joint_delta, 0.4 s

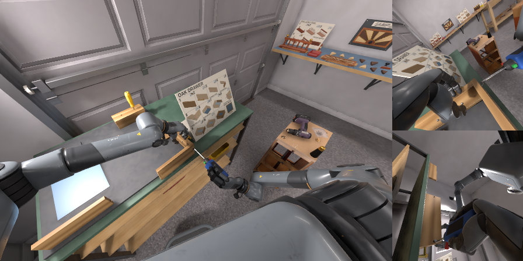R joints 4 65 -66 86 -146 -81 127, 349 -194 44, 93 35 8, -33 74 59, 36, tips 16 20 123, 26 71 125, 6 75 125, -14 68 121. L joints 65 39 -80 101 62 -36 15, 537 -88 99, 2 -9 -100, -41 91 -9, 29, tips 17 -24 123, 26 -69 125, 6 -71 124, -15 -70 121. Torso joints 722. Base. Camera 117 -26 635, 63 -22 -75, -33 -94 0

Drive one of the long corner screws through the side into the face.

R512497501497502510514485t508544482i498472490m499482494r498500500 L500480482467538492474504t500500500i500499501m500493506r500501500 T499 B500500500
